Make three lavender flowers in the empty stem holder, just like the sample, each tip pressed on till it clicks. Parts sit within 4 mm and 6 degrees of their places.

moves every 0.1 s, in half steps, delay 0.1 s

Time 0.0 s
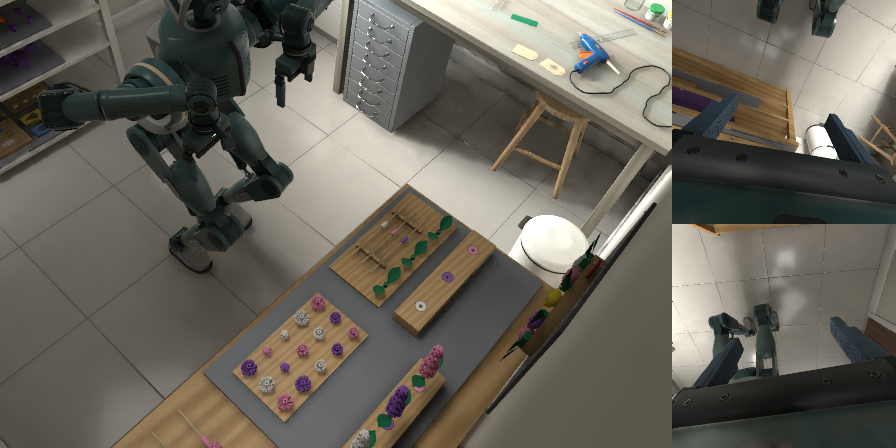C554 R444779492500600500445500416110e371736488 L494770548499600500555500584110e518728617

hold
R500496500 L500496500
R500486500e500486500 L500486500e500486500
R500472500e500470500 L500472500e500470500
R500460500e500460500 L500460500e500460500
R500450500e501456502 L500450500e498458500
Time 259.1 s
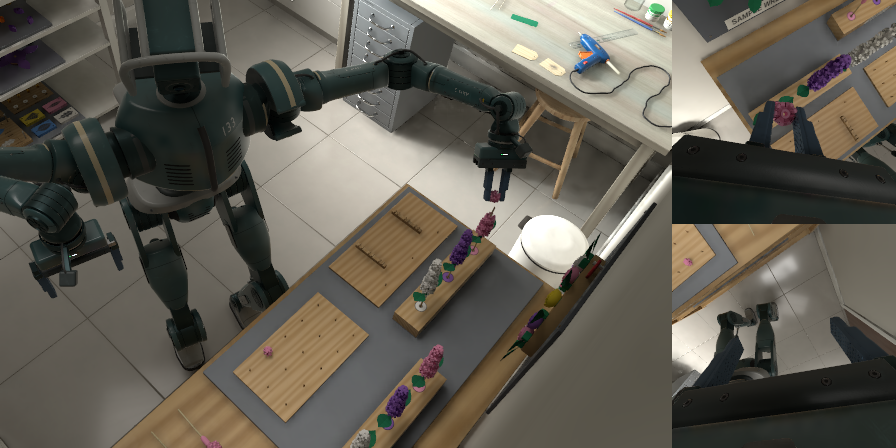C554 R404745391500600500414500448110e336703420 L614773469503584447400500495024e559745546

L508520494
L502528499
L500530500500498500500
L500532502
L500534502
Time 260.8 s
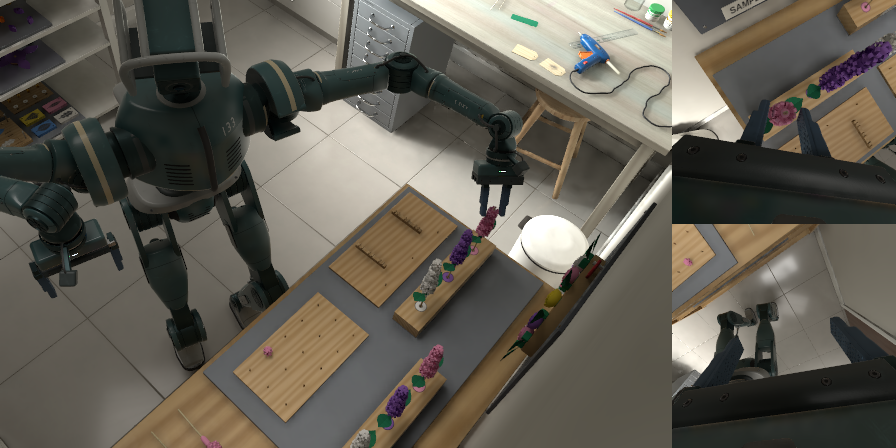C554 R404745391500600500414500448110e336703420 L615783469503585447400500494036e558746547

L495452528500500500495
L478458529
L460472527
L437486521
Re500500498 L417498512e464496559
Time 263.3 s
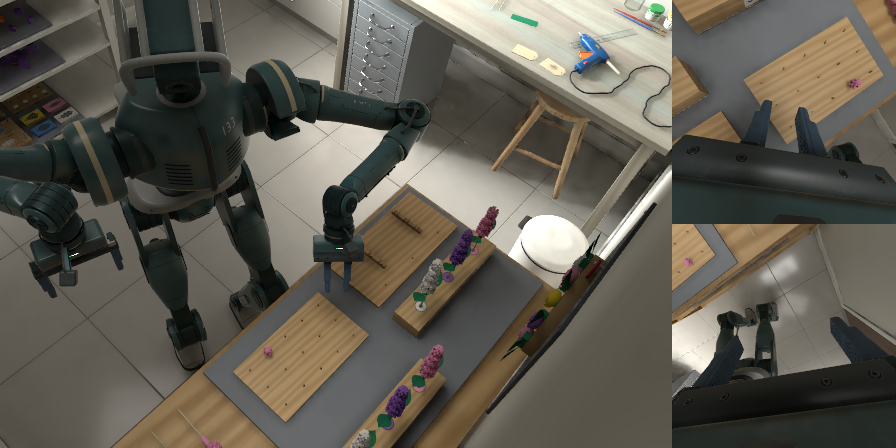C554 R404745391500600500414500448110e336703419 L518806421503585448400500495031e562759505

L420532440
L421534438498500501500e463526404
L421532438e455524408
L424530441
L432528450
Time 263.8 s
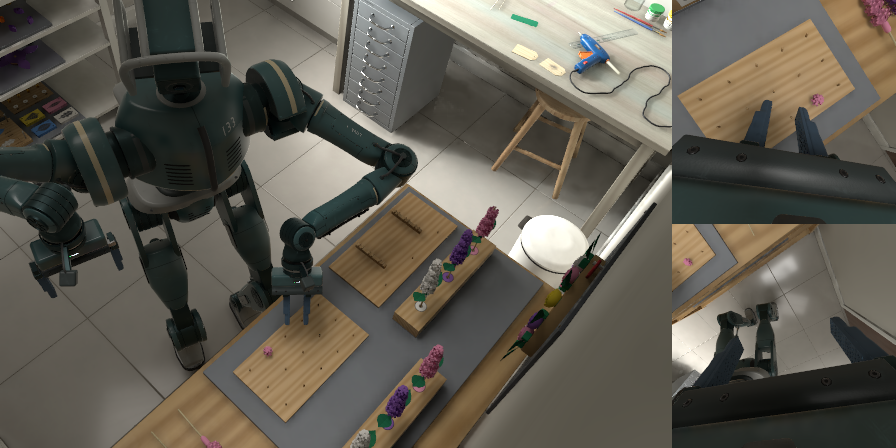C554 R404745391500600500414500448110e336703419 L496815404502585447400500496031e550767479

L444524459
L462514472
L477508484
L491504494
hold
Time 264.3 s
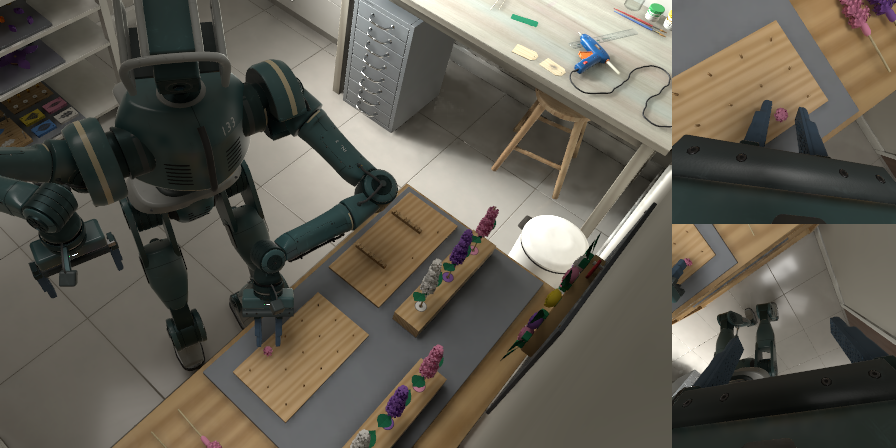C554 R404745391500600500414500448110e336703419 L485820396503585447400500495031e542771470

L500500500
hold
L500502500
L502512500502500500500
L501524502
L500538502
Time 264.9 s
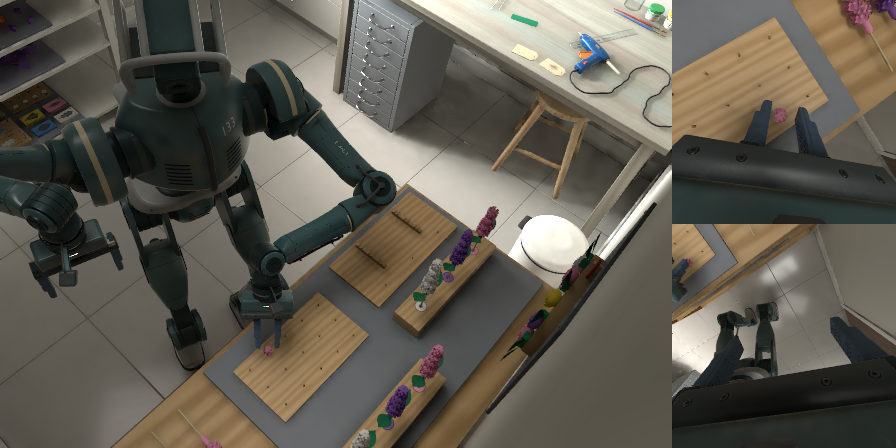C554 R404745391500600500414500448110e336703419 L485823396502585447400500496031e542772470

L500550500
L502544500
L502530500
L500516500
hold
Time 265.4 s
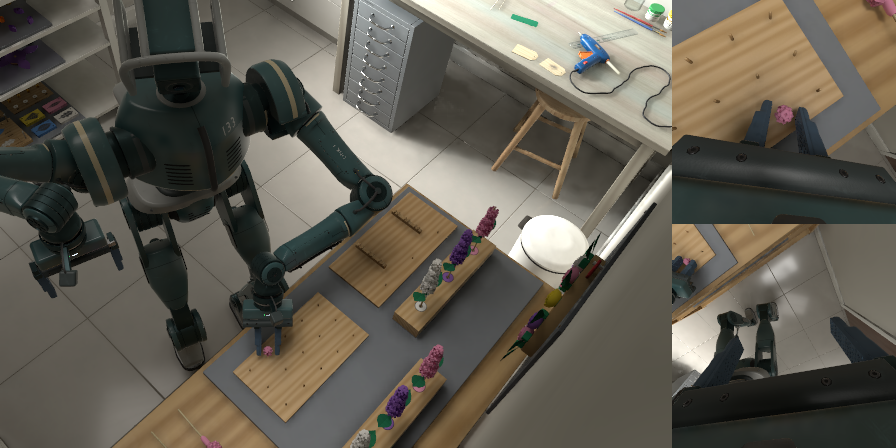C554 R404745391500600500414500448110e336703419 L485832396502585447400500496031e541777472

hold
L500500502500500500495
hold
hold
L500500500500500500495
hold
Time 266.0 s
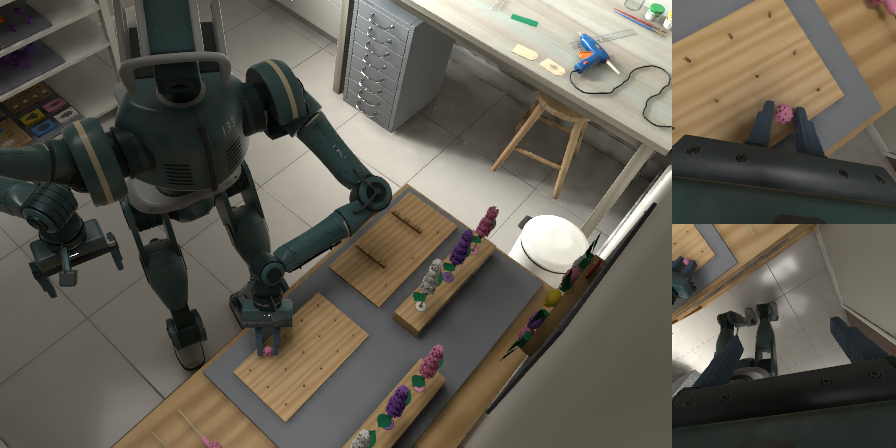C554 R404745391500600500414500448110e336703419 L485832396502585447400500496026e541777472

L500500500500500500495
hold
L500500500500500500495
hold
L500500500500500500495
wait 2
L500488500500500500504
L502474500
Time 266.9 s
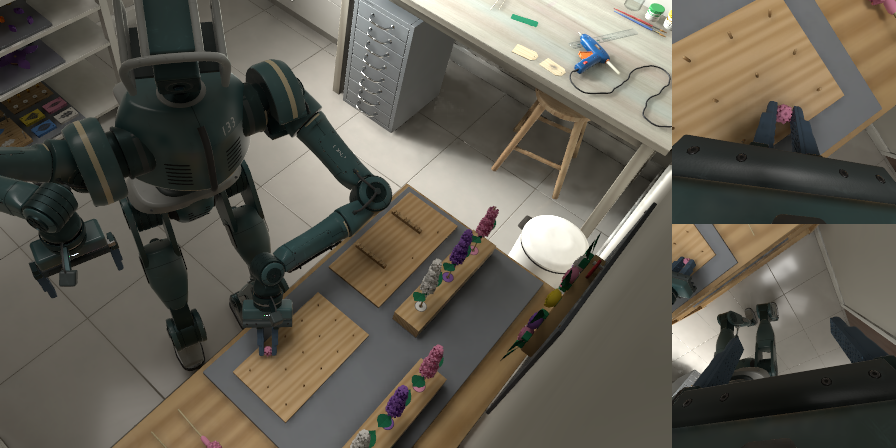C554 R404745391500600500414500448110e336703419 L485832396502585447400500496018e541776472

L505456503e513470497
L514440510
L533442525
L556450539
L572458551
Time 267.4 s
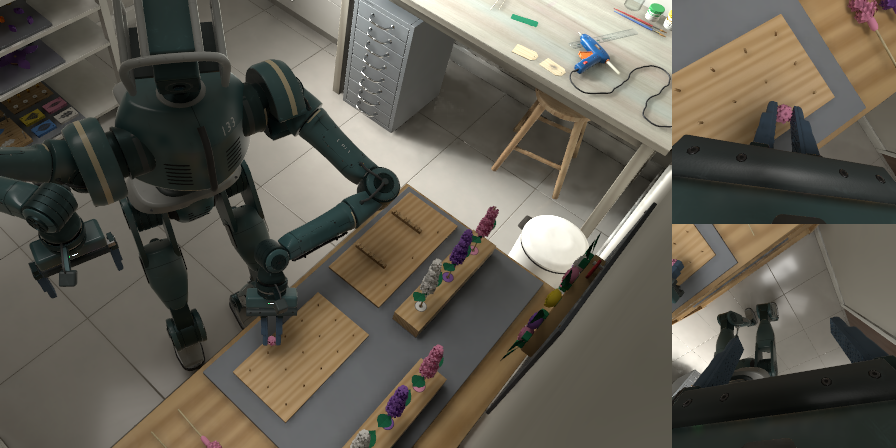C554 R404745391500600500414500448110e336703419 L490819400502585447400500496018e549768477

L580462560
L584466561
L586466561e543458600
L584466561
L583466563
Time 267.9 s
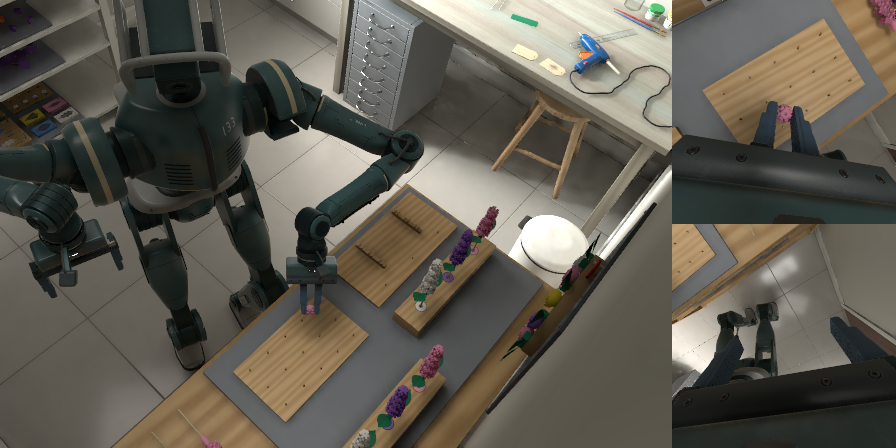C554 R404745391500600500414500448110e336703419 L513809416502585447400500495018e562758504

L583466563
L586466561
L584466561
L583464563
L583464563
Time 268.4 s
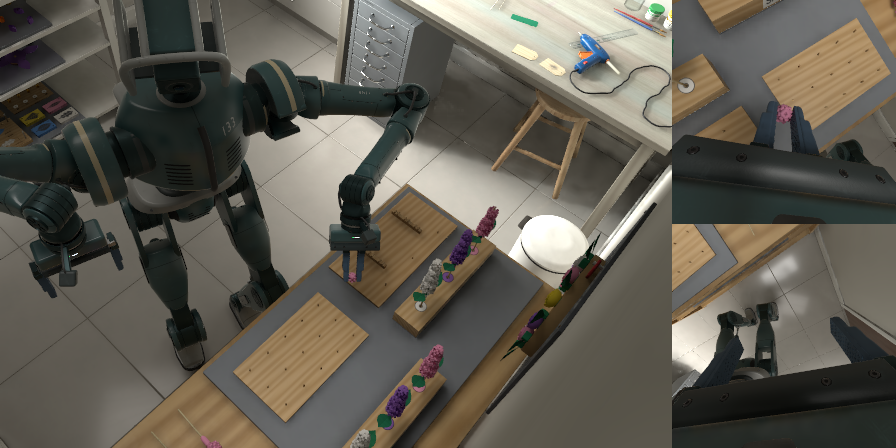C554 R404745391500600500414500448110e336703419 L536799433502585447400499495018e562750533

L585466563
L583466563
L583464563
L583464563
L584464561
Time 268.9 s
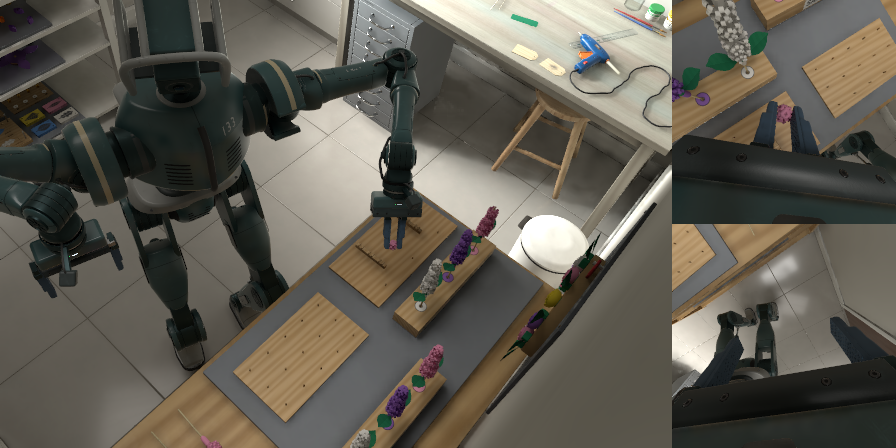C554 R404745391500600500414500448110e336703419 L559789450502585447400499495018e554745555

L582466560
L583466563
L583466563e486500523
L581466562e492504515
L583466556
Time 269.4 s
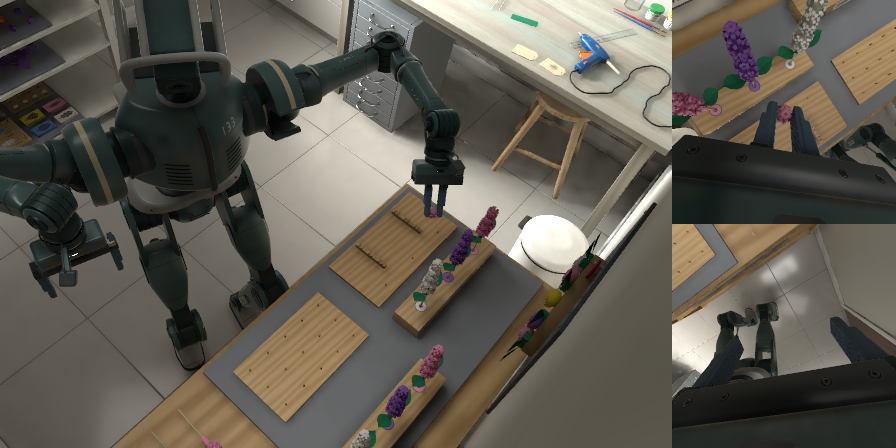C554 R404745391500600500414500448110e336704419 L582779466502585447400499495018e549744563

L587468549
L580474535
L568480524
L550488513
L530494505
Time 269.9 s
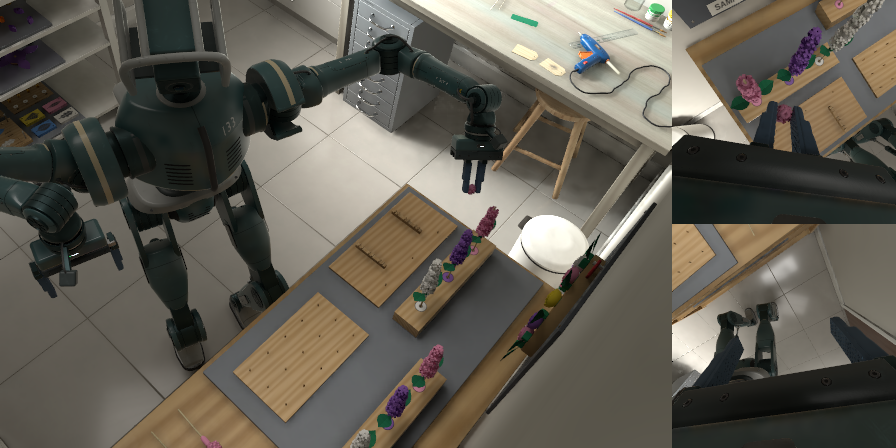C554 R404745391500600500414500448110e336703419 L603772477502585447400500495018e553744558

L514498502
hold
L500500500
hold
L500500498
L508500494
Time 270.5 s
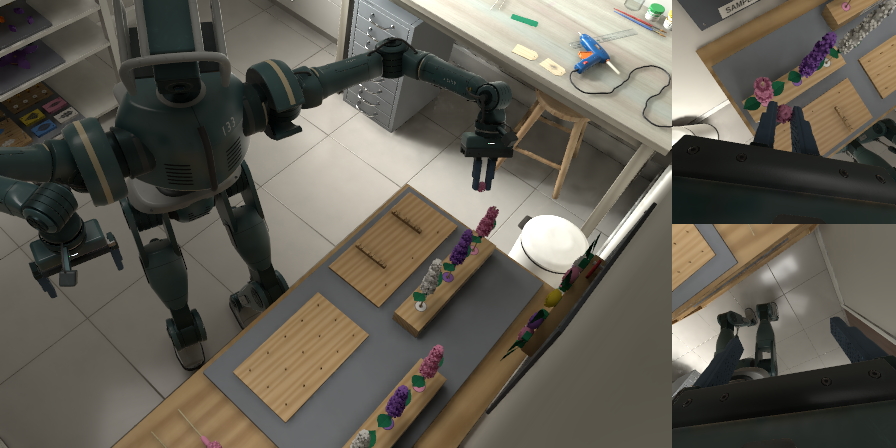C554 R404745391500600500414500448110e336703419 L606771477503585447400500495018e553744557

L516498486
L530496473
L539496462
L536502466
L527508476
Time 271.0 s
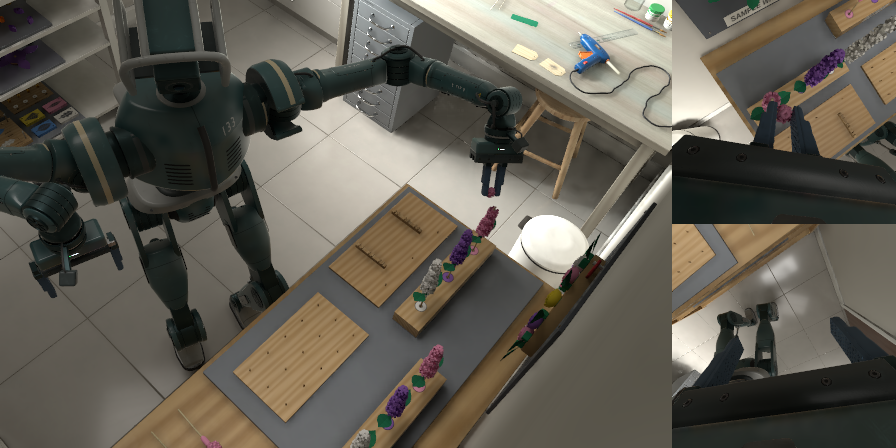C554 R404745391500600500414500448110e336703419 L613771470503585447400500495018e558745546

L514514487
L503522495
L500522500
L500516502
L500508500
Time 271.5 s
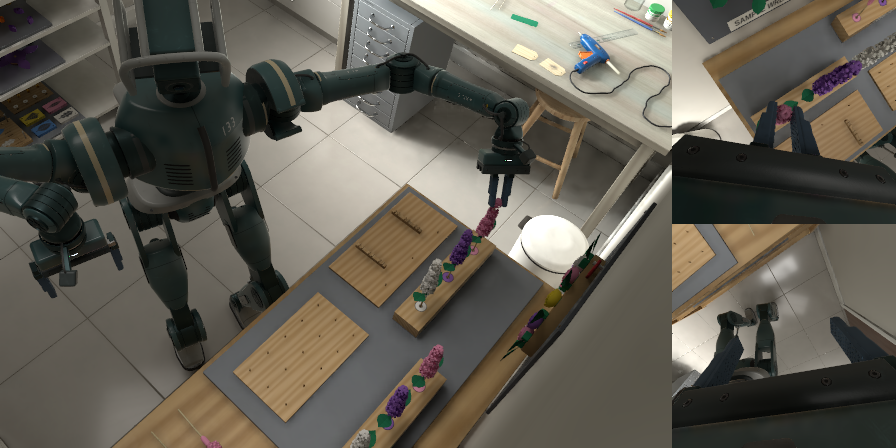C554 R404745391500600500414500448110e336703419 L615775468503585447400500495018e559745545

hold
hold
L500506500
L500508500
L500510500
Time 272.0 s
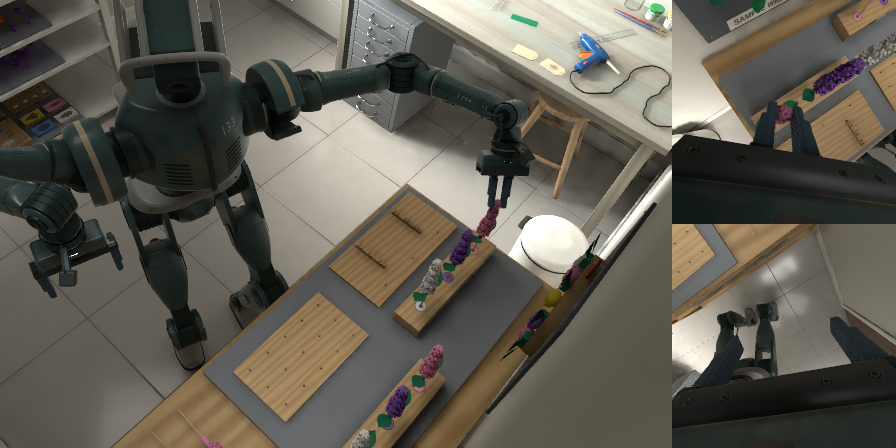C554 R404745391500600500414500448110e336703419 L615776468503584447400501495019e559745545

L500514500
L500514500
L501516502
hold
hold
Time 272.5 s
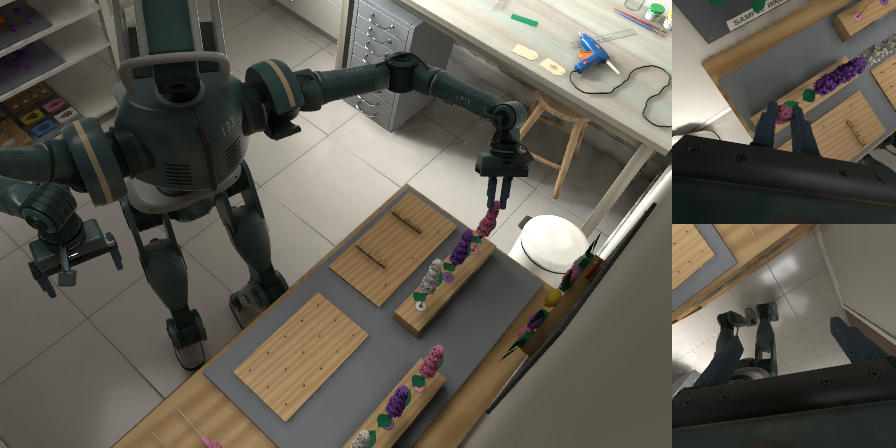C554 R404745391500600500414500448110e336703419 L615777468504584446400501495019e559745546

hold
hold
L505508505502500500509
L508510508
L507510506502500500509
L500508502502500500509
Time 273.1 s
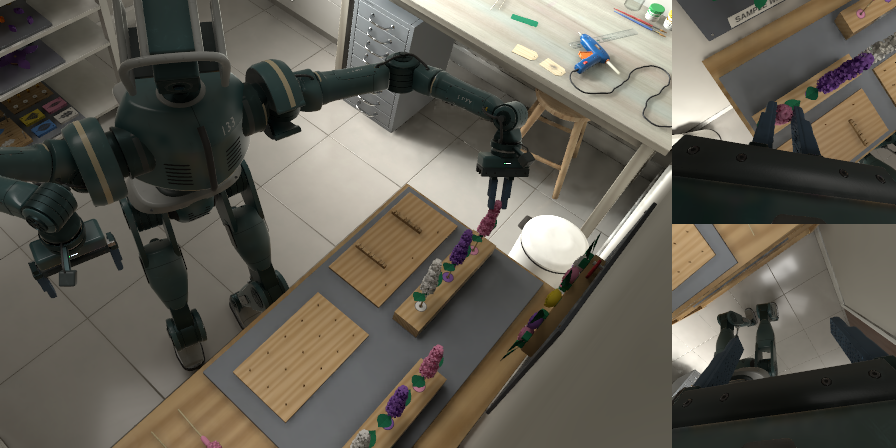C554 R404745391500600500414500448110e336703419 L616778469504584447400501495019e559746545

L489506501
L481504501
L484504500
L494502499
L508502500
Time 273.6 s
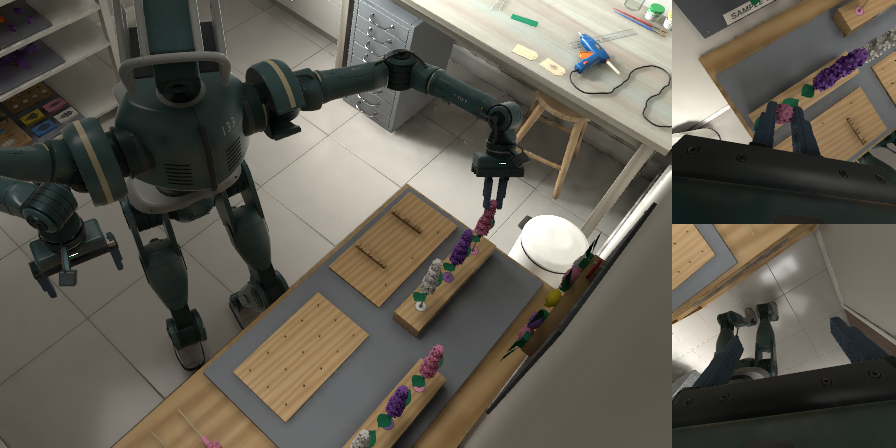C554 R404745391500600500414500448110e336703419 L613779469504585447400501495019e558745548

L515502500
L510502501
L504502501500500500512
hold
hold
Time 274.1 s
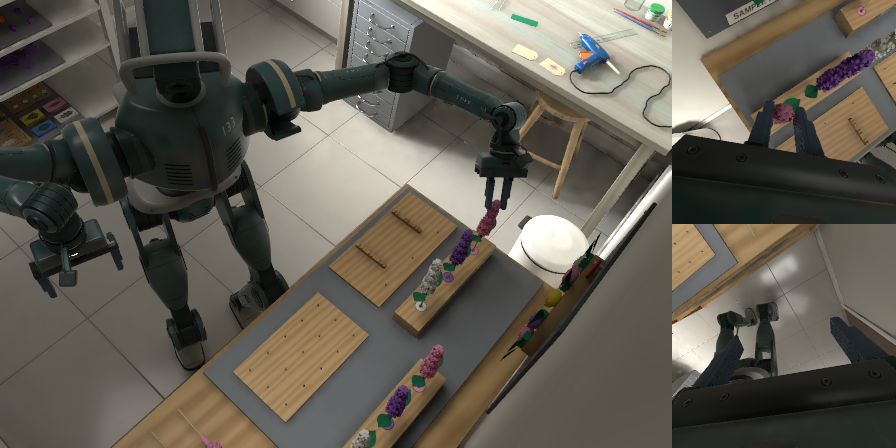C554 R404745391500600500414500448110e336703419 L616779469503585447400501495031e558746546

hold
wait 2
L501492504
L499484512
L498468524
L495456534500500500528
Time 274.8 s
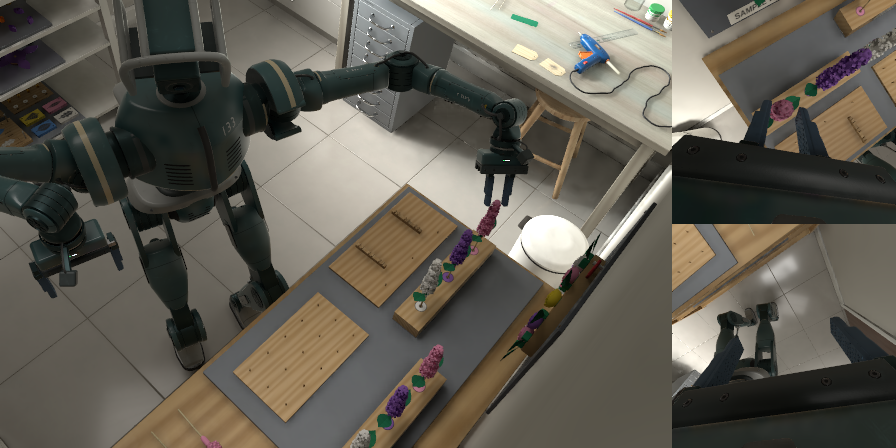C554 R404745391500600500414500448110e336703419 L615775472503585447400501495031e558745548

L483458543
L469464550
L451470556
L437476562
L430480563e451502572
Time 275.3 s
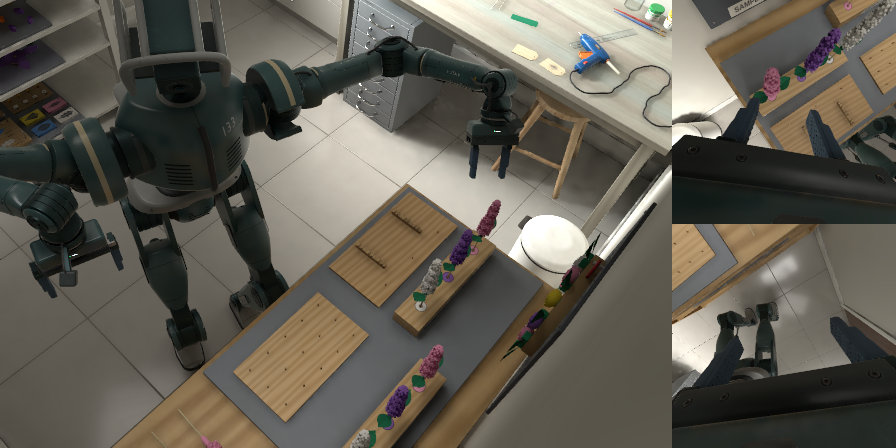C554 R404745391500600500414500448110e336703419 L605766486504585447400501495059e550743562

L431480561e448508565
L441484553e454508552
L452488543
L467492531
L481494518
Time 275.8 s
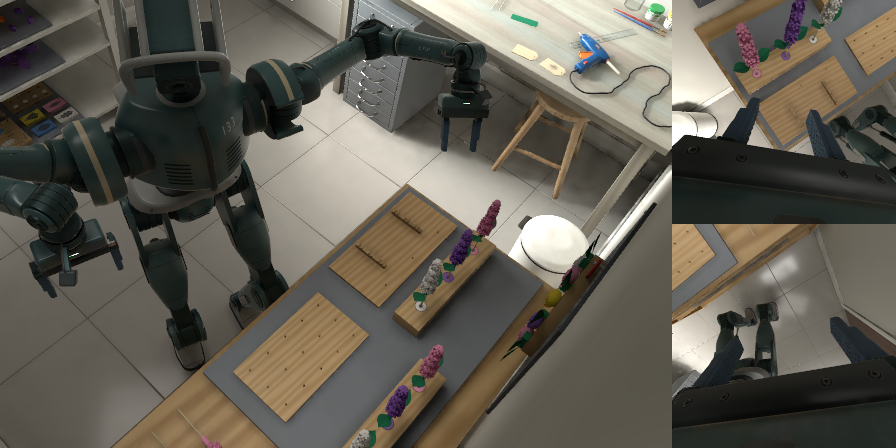C554 R404745391500600500414500448110e336703419 L590762499503585447400501495059e539744575

L492498506
L498500501
hold
hold
hold
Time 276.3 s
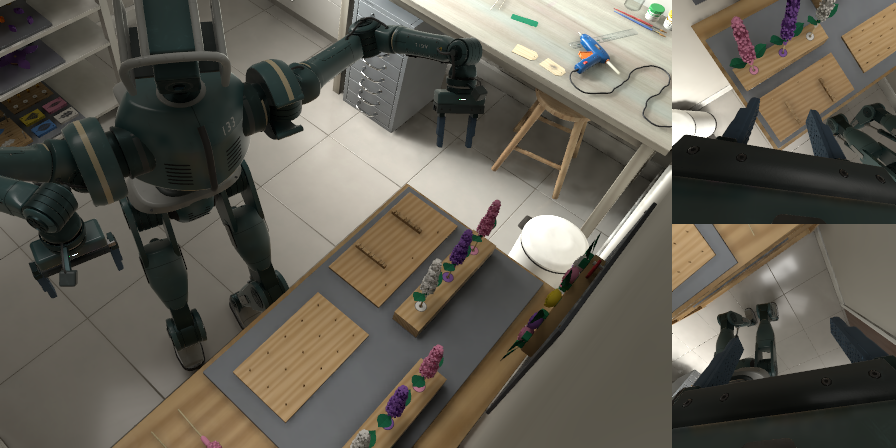C554 R404745391500600500414500448110e336703419 L589761500503585447400500495059e538745576

hold
hold
hold
hold
